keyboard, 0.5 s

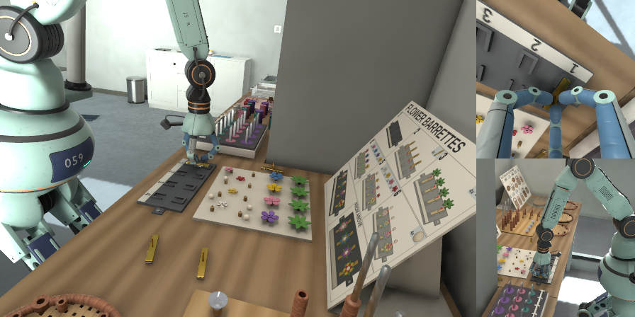R -88 359 766, 1 100 0, 22 0 98, 13, tips 0 -14 132, 13 7 132, -13 7 132. Base. Camera 383, 3 41 91, 100 -8 0

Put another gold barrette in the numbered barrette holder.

> d5 r19 index -1 0 0 middle 1 -1 0
